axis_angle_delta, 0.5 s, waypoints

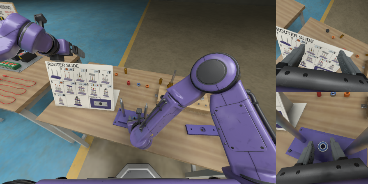R 418 21 50, 75 17 -64, 21 -98 0, 46. L 574 311 370, 71 5 -71, 7 -100 0, 94. Base. Head 0 50. Camera 128 0 635, 64 0 -77, 0 -100 0

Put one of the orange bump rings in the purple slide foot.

right position: -1.3 -1.5 19.2; rotation: 0.01 0.01 -1.00 11.6; gripper: 5.2
left position: -0.1 0.0 0.1
base: 0.0 0.0 0.0
